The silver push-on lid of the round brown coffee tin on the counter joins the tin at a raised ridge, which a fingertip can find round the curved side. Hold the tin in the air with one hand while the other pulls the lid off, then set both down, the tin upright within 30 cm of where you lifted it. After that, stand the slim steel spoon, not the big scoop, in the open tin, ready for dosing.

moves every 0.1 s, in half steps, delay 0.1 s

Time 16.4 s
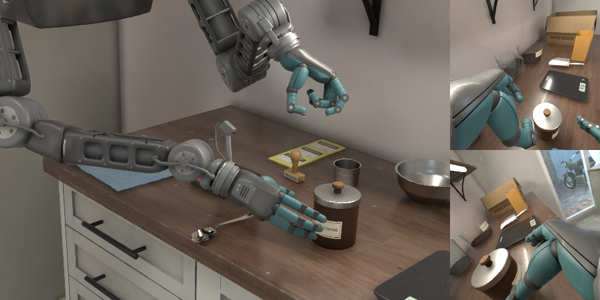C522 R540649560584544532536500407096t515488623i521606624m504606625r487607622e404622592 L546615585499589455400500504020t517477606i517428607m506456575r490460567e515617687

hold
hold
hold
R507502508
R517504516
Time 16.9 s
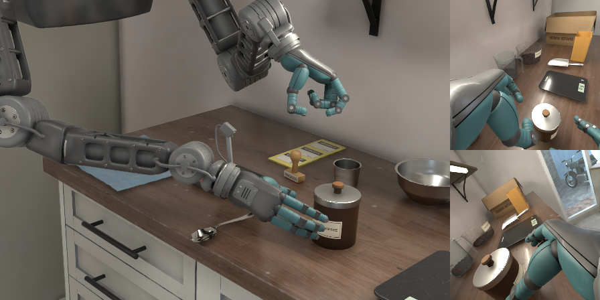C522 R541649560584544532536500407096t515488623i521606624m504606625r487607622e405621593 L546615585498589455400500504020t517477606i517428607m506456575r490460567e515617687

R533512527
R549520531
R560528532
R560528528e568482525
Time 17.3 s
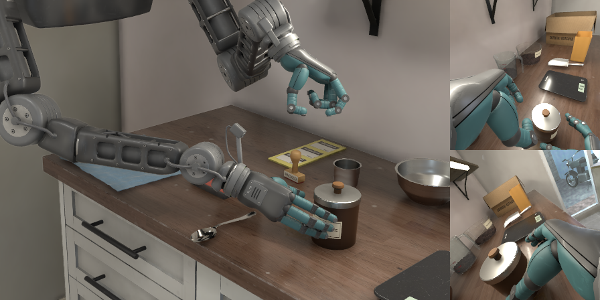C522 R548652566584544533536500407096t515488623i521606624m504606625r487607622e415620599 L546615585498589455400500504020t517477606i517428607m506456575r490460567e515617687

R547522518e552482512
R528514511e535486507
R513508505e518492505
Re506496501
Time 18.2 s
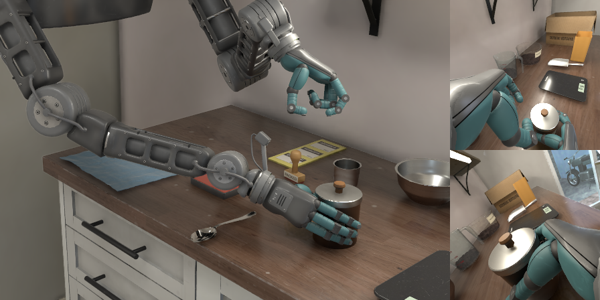C522 R557656569584544533536500407096t515488623i521605624m504606625r487606622e423617600 L546615585498589455400500504020t517477606i517428607m506456575r490460567e515617687

Rt500513501i500486501m500488500r500488500
Rt500512500i500488500m500488500r500488500
Rt500505500i500501500m500497500r500494500
Rt500514501i500496501r500499500
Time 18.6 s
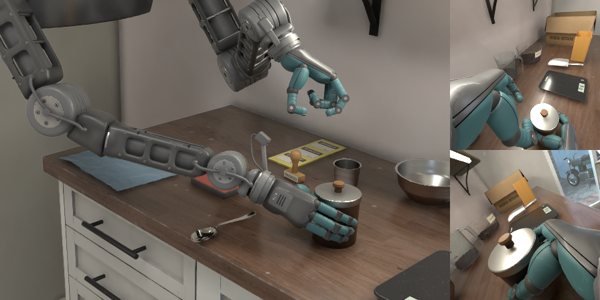C522 R557656569584544532536500407079t515499624i521592625m504593625r487591622e423617600 L546615585498589455400500504020t517477606i517428607m506456575r490460567e515617687

Rt501528500i500488501m500495500r500497500
Rt501537497i499480500m500490499r500495500
Rt501535497
Rt501536496i499479499m500487499
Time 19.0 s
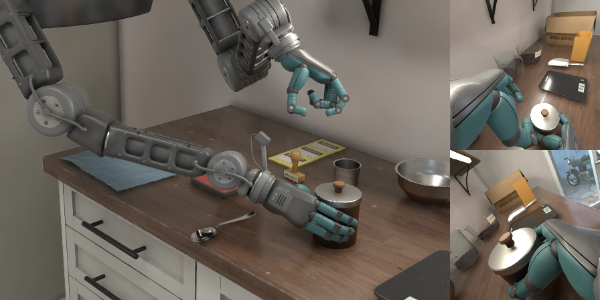C522 R557656569584544532536500407076t516502624i521592626m504594625r487593621e423617601 L546615585498589455400500504020t517477606i517428607m506456575r490460567e515617687

Rr501494500
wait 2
R500494500 L504508493
R499488502e493502492 L509518484
R494474506e482504486 L516532470
R488462510e472506480 L520546459e510490490
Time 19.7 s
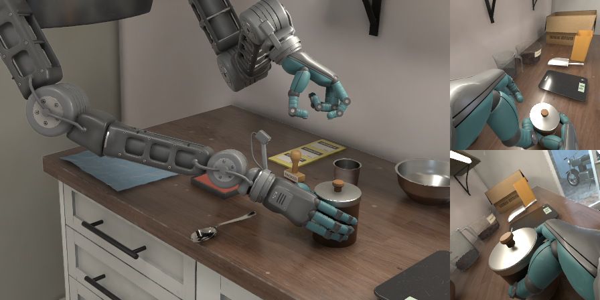C522 R557655570584544532536500407075t516502624i521591625m504594625r487592621e421618599 L547617583498589455400500504020t517477606i517428607m506456575r490460567e515617686

R483456516e466508479 L521556457e521484491
R480456521e465512486 L520558463e515490492
R481464522e472510494 L513548475
R486476518t499536496i500480500e479508500 L507538488
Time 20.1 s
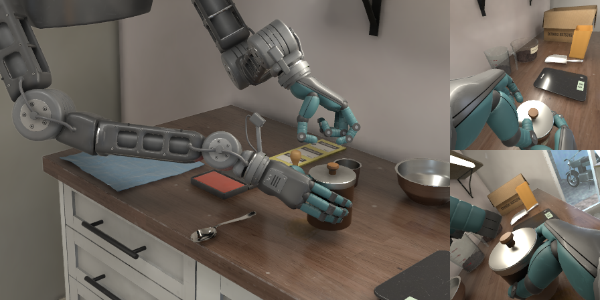C522 R553646573584544532536500407075t516502624i521591625m504594625r487592621e415620596 L551629575498589455400500504020t517477606i517428607m506456575r490460567e517615683

R493490510e490504502 L504526497
Re497502501 L503516499
R500498500 L500508500
hold
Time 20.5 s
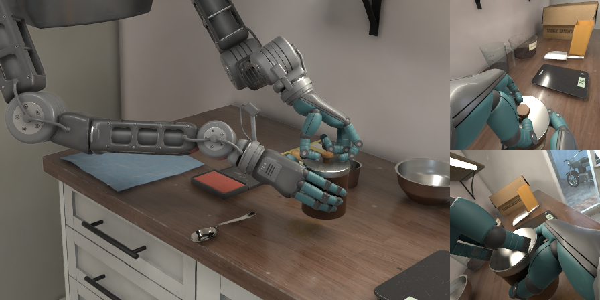C522 R552644575584544532536500407076t515502624i521591625m504594625r487593621e413621597 L552634574498589455400500504020t517477606i517428607m506456575r490460567e516615684

hold
Li500500501
Lt500495500i500504501
L497500501
L495500502i500505500
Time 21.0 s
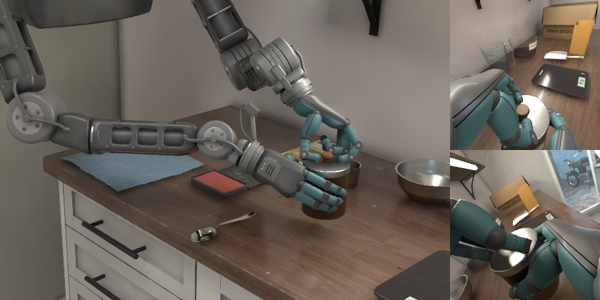C522 R552644575584544532536500407076t514502624i521591625m504594625r487593621e413621597 L552634574498589455400500504017t517475606i517430608m506456575r490460567e516615684

Rt502536496m501488500 L494500503i501505500
L495500502t500499500i501505500
Lt500499500i500505500
Lt500497500i500505500
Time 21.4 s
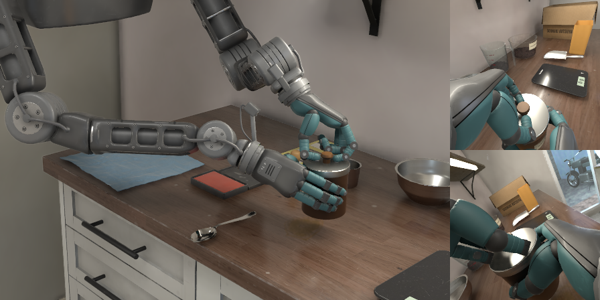C522 R552644575584544533536500407076t514502624i521591625m504594625r488593621e413621597 L550633574498589455400500504011t517472606i518436608m506456575r490460567e516616684

Lt500497500i500505500
Lt501496500i501505500
Lt501498499i501503498m500500499r500500499
Lt501491495i502509494m500500497r500500497
Rt503536496 Lt502485492i503515490
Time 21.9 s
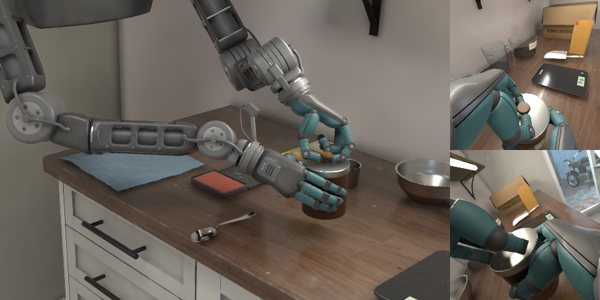C522 R552644575584544533536500407076t514502624i521591625m504594625r488593621e413621597 L550634574498589455400500504005t518469606i519440607m506456573r490460565e516616684

L500496500t501491496i502510495m500500497r500500497
L500486500t501495498i501507497m500500497r500500497
L500472500t501493497i501509496m500500497r500500497
L498460499t501491495i502511494m500500497r500500497
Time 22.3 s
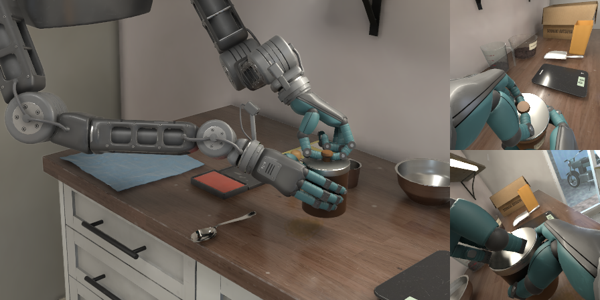C522 R552643575584544532536500407075t517502624i521591625m504594625r488592621e413621597 L551631574498589455400500504004t518467606i518440607m506456569r490460561e516615684

L500454500t501489494i503513493m500500497r500499497
L500456500t501494497i502509495m500500497r500499497
L502458501t500497498i499507496m500500497r500499497
L500466500m500500497
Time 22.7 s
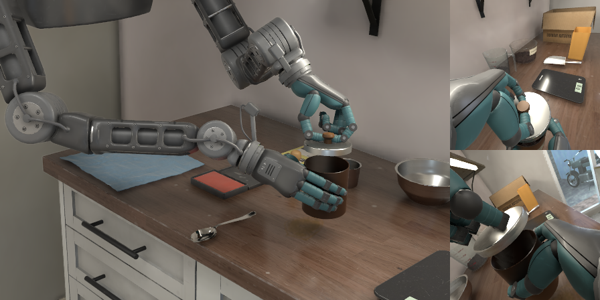C522 R552644575584544532536500407075t517502624i521591625m504594625r488592621e413620597 L550622574498589455400500504003t518466605i519440608m506456565r490459557e517614681

L500474500r500499498
Lt500497498m500499498
Rt499536496m500488499r500494501
hold
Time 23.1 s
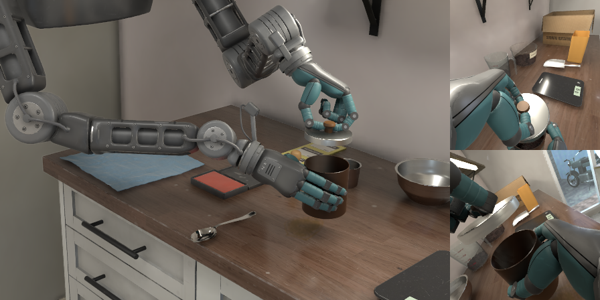C522 R552644575584544532536500407075t516502624i521591625m504594625r488592621e413620597 L550619574498589455400500504004t518467605i518440607m506455563r490458555e518613680

hold
R501504498 L510504507
R500508496 L523508517500502500500
R499516493 L544516533500504500500e521500541
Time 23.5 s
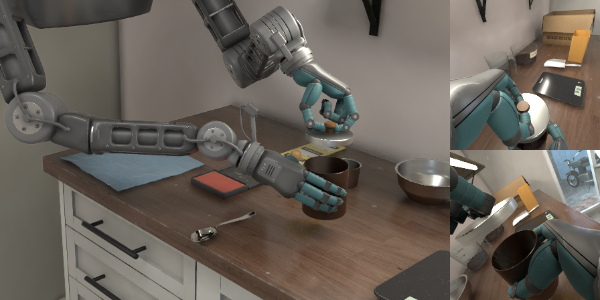C522 R552645574584544532536500407075t516502624i521591625m504594625r487592622e413620597 L552620576498589455400500504004t518467605i518440607m506455562r490458555e519613682

R499524488 L560522544498506499500
R500530487 L574530553500506500500
R501532489 L575540554500508500500
R500532491 L565554544500508500500
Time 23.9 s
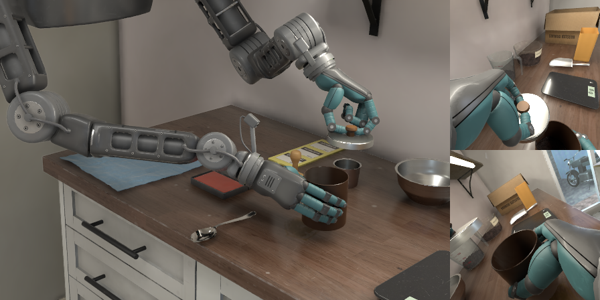C522 R552650572584544533536500407075t516502624i521591625m504594625r487592622e415620597 L566626585496589455400500509004t518467605i518440607m506455562r490458555e523613694

R498528495 L547570534500508500500
R497522496 L528588520500508500500e498508538
R499516497 L515602510500508500500e492510528
R502510501 L507610504500508500500e485512515
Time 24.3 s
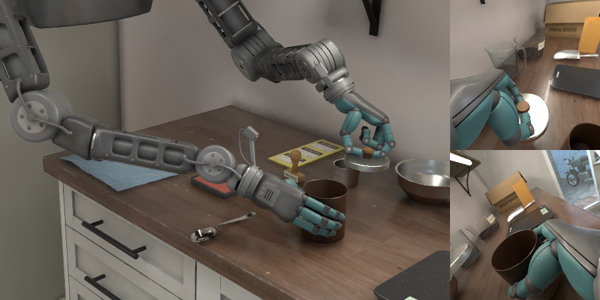C522 R552655571584544533536500407075t516502624i521591625m504594625r487592622e416620598 L573643591493589455401500515004t518467605i518440607m506455562r490458555e523615702

R501506498 L504608502498508499500t500495497i502509495r500499500e482512508
R500506500 L503598499498508499500t500493496i502511494e486510501
L500582500500506500500t500491495i502512493
R500502500 L501558498t501489494i503514492
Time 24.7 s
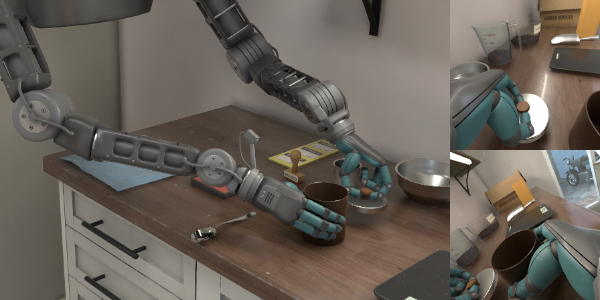C522 R552656571584544533536500407075t516502624i521591625m504594625r487592622e416620599 L574664591491589455402500520004t518466605i518440607m506455562r490457555e520617702

L500538500t501490495i503513493
L500520500t500495497i502509495
L500510500t500497498i501507496
Li499507496
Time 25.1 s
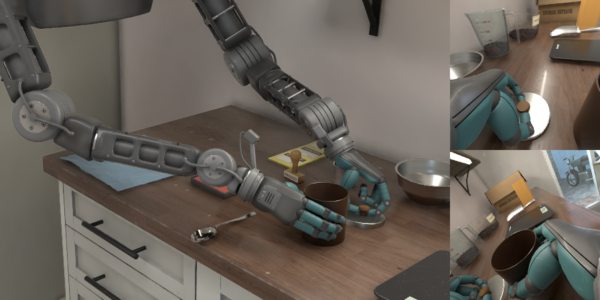C522 R552656571584544532536500407075t516502624i521591625m504594625r487592622e416620599 L574669591490589455402500521004t518466605i519440607m506455562r490457555e519618701

hold
Rt499536496r501495500
L500500500
hold
L500504500
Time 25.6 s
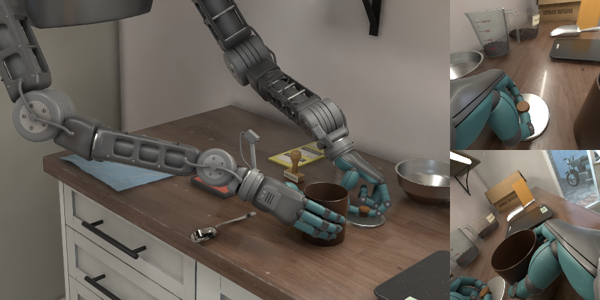C522 R552656571584544532536500407075t515502624i521591625m504594625r488593622e416620599 L574670591491589456402500520004t518466605i518440607m506455562r490457555e519618701

L500508500
L500510500
R500500500 L500498500t500495498i502508496
L497498501t500495497i502509496
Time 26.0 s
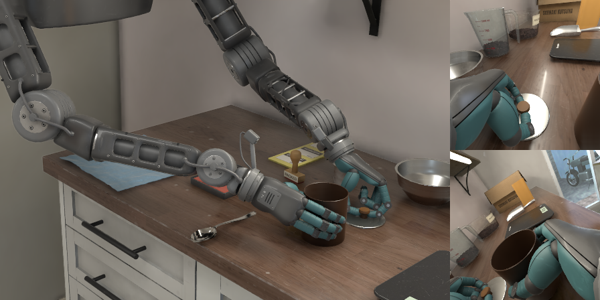C522 R552656571584544532536500407075t515502624i521591625m504594625r488593622e416620599 L574670591491589456402500520004t518467605i518440607m506455562r490457555e519618701

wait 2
L500500500
hold
Rt500524499i499487500m500492499r500496500 Lt500497499i501506497
Rt500506500i500497500m500498500r500499500 L500500500503502499500t500499500i500502500
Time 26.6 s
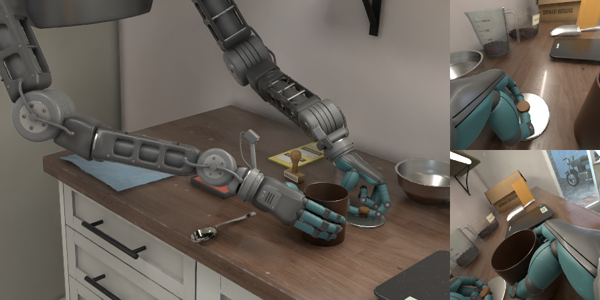C522 R552656571584544532536500407076t515502624i521591625m504594625r488593622e416620599 L574670591491589456402500520004t518467605i519440607m506455562r490457555e519618701

Rt500499500i500502500m500501500r500502500 L500498500505502498500t500502500i500499500
Rt500497500i500503500m500504500r500504500 L501498498511500497500t500504500i500497500
Rt500493500i500506500m500507500r500507500 L499498497518500496500t500506500i500493499m500500501r500501501
Rt500487498i500511499m500512500r500512500 L498496499525500495500t499511500i498487499m500501505r500502505
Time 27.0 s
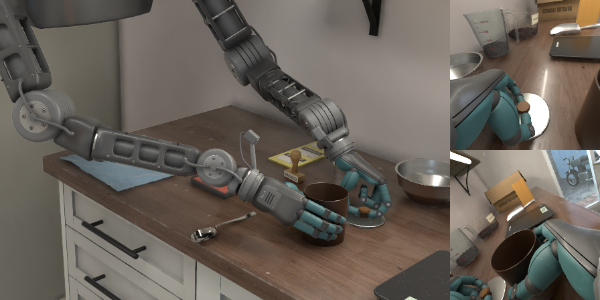C522 R552656571584544532536500407083t515498624i521595625m504597625r488596622e416620599 L574670591492592461402500521008t518470606i519438608m506455562r490457555e519617699

Ri500508499m500508500 L500494500531500494500t498511501i498490500m500501506r500503506
Rt500495499 L500496500529500493500t498510501i498496500m500500506r500502506
Ri500502500 L500498500522500496500t498506500m500500506r500501505
L500498500513500498500m500500505r500500504
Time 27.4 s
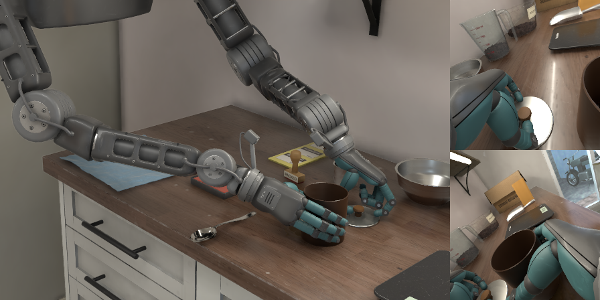C522 R552656571584544532536500407096t515487622i522604624m504606625r488606622e416620599 L574669591496597478402500521025t517482607i517427607m506456569r490460562e521615694

Lt500497499
L500500500t501495499m500500502
Lt501496500
hold
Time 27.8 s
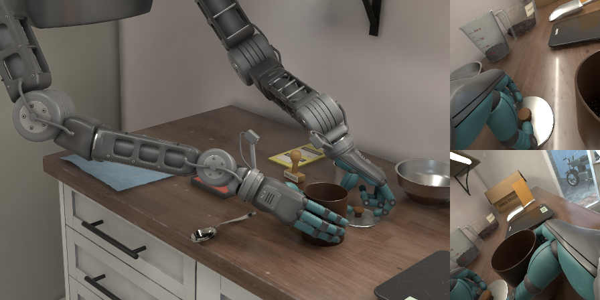C522 R552656571584544533536500407096t515487623i522606624m504606625r488607622e416620599 L574669592497599483402500521023t516480606i517427607m506456574r490460566e521615692

hold
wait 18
R493496496 L497498501
R481490492 L492496502
R465482486 L487486502
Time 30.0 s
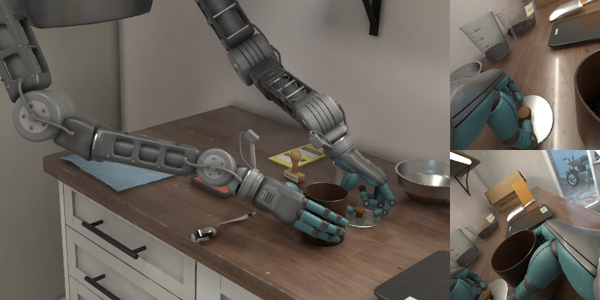C522 R551656571584544532536500407096t515487623i522606624m504606625r488607622e414621598 L574669592497598483402500521022t517479607i517427607m506456574r490460566e521615692

R449476482 L485474503
R437470473499500502500 L477460506500504500500
R433466464 L463454510503508499500
R432468452499500506500 L440458515505516498500e503504533
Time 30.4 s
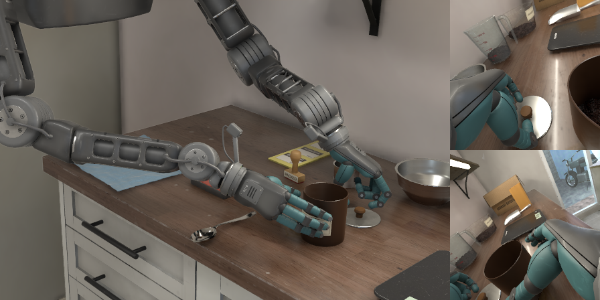C522 R540650566583545532536500407096t515487623i522606624m504606625r488607622e401622591 L570663593497599483403501523022t517479607i517427607m506456574r490460566e521616695

R434472442497500510500 L420468518508522498500e500506538
R436474429496502512500e442466426 L404482519509526496500e494508537
R437478423497502514500 L396490512509528496500
R438478417496502516500 L392500499509528496500
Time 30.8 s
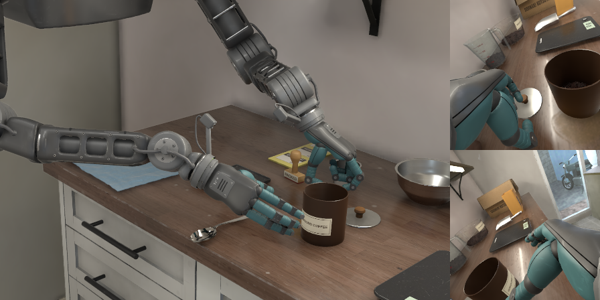C522 R526645553580551530535500406096t515487623i522606624m504606625r488607622e388616576 L552657597497599489408502538022t517479607i517427607m506456574r490460566e520617703

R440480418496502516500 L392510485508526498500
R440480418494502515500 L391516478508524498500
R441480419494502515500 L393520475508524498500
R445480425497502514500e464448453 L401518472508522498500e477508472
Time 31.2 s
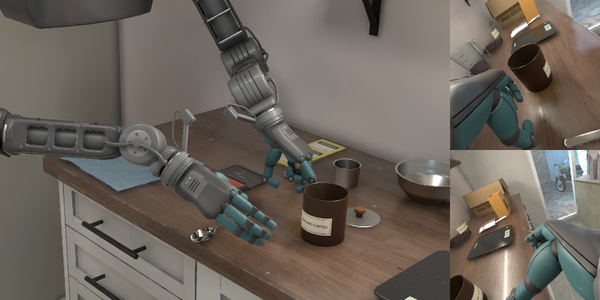C522 R513641536575561527533501406096t515487623i522606624m504606625r488607622e379606565 L530659594498600495416501555022t517479607i517427607m506456574r490460566e514620701

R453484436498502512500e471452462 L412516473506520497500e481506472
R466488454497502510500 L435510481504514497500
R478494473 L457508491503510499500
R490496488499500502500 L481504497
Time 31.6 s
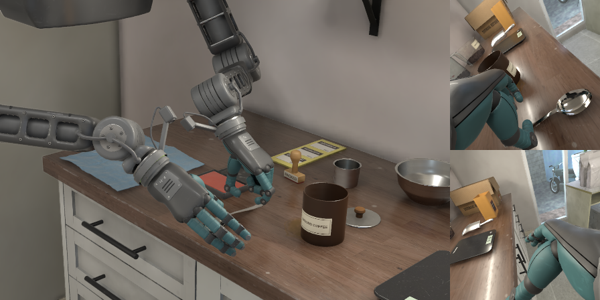C522 R504638524570567524531502405096t515487623i522606624m504606625r488607622e375599559 L513661589500600499424501565022t517479607i517427607m506456574r490460566e511621696

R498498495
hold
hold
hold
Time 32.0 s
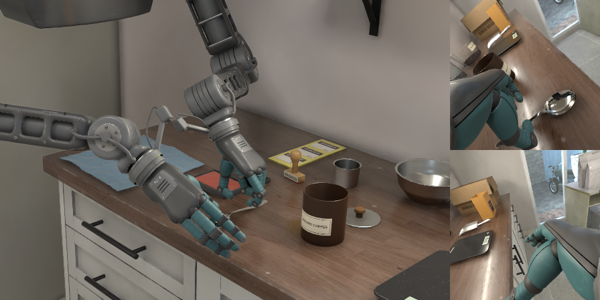C522 R503638523570568524531502405096t515487623i522606624m504606625r488607622e374598559 L512662589500600500425500566022t517479607i517427607m506456574r490460566e510622696

hold
L506500510t500497500i500505501
L514502521
L526502541500498500500t500497500
L535504553500496500500t500497500
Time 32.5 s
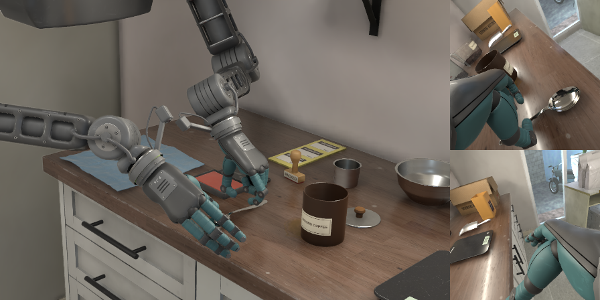C522 R503638523570568524531502405096t515487623i522606624m504606625r488607622e374598559 L515662593500600499425500566017t517476607i517432608m506456574r490460566e512621700

L533514552t500499499i500503498m500500499
L527528542502496501500t501498500i500500499m500501500
L516536525t500499499i500503499
L508538511t500501500i500499500e502498513
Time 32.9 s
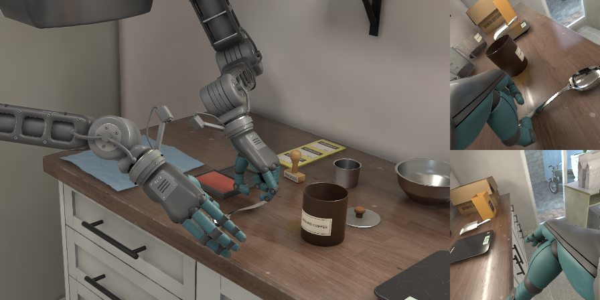C522 R503638523570567524531502405096t515487623i522606624m504606625r488607622e374598559 L520667602500600500423500564014t517474606i517433607m506457574r490460566e513621709

L503532504t500500501
L502522501t501500501i500499501m500499500
L498512499
L498510499
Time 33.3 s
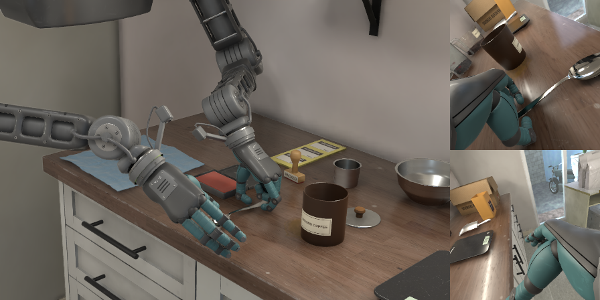C522 R503638523570567524531502405096t515487623i522606624m504606625r488607622e374598559 L521671603500600500423500564014t517474606i518434607m506456574r490460566e514621710

hold
Li499499501
Li499498501
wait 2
Lt500500501i499498502
Lt500495500i500503501
Li500504501
hold
Li500504501
